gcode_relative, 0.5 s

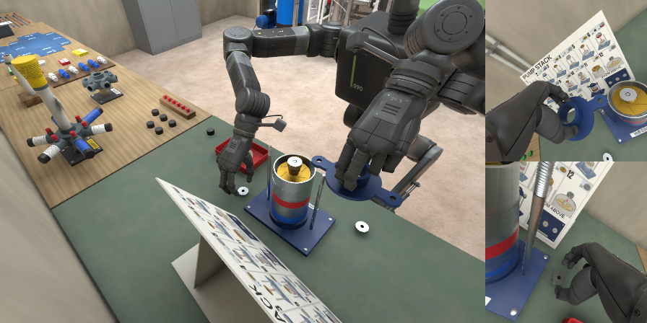R 585 0 38, -4 16 -99, 97 23 0, 44, tips 15 17 124, 23 76 125, 6 76 125, -10 40 66, -22 39 60. L 505 254 259, 0 0 -100, -97 -23 0, 42, tips 15 -17 125, 24 -74 126, 6 -73 125, -10 -42 56, -22 -42 51. Camera 818 417 583, -36 -63 -69, -84 54 -5

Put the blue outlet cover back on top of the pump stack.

T1 G91 G1 X0.1 Y-0.6 Z-0.2 A0.0 B0.0 C0.0 S44.1
T2 G91 G1 X19.1 Y-98.5 Z-8.6 A0.0 B0.2 C0.5 S27.1
